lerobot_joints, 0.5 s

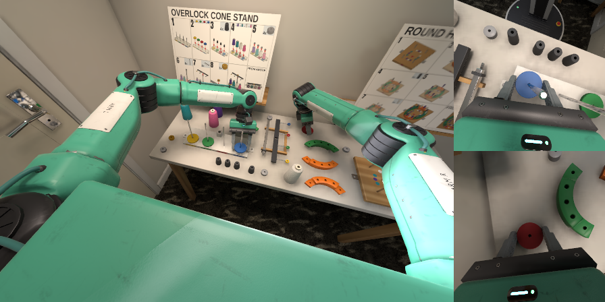R joints 79 13 -95 45 -115 93 125, 775 -242 18, -1 -47 -88, -100 0 1, 56. L joints 84 22 -103 81 113 -86 65, 550 72 36, -47 -7 -88, -17 98 1, 57. Torso joints 567. Base. Camera 127 20 588, 56 16 -81, 27 -96 0
{"right_j1.pos": 79.1, "right_j2.pos": 13.0, "right_j3.pos": -95.4, "right_j4.pos": 44.6, "right_j5.pos": -115.1, "right_j6.pos": 92.7, "right_j7.pos": 124.7, "right_grip.pos": 51, "left_j1.pos": 84.1, "left_j2.pos": 22.3, "left_j3.pos": -102.8, "left_j4.pos": 80.5, "left_j5.pos": 113.2, "left_j6.pos": -86.0, "left_j7.pos": 64.7, "left_grip.pos": 52, "t1.pos": 567.2, "forward.pos": 0.0, "left.pos": 0.0, "turn_left.pos": 0.0}

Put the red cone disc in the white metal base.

{"right_j1.pos": 79.1, "right_j2.pos": 12.9, "right_j3.pos": -95.4, "right_j4.pos": 44.4, "right_j5.pos": -115.2, "right_j6.pos": 92.5, "right_j7.pos": 124.6, "right_grip.pos": 42, "left_j1.pos": 83.8, "left_j2.pos": 22.0, "left_j3.pos": -103.5, "left_j4.pos": 79.9, "left_j5.pos": 113.3, "left_j6.pos": -85.4, "left_j7.pos": 64.2, "left_grip.pos": 63, "t1.pos": 565.8, "forward.pos": 0.0, "left.pos": 0.0, "turn_left.pos": 0.0}
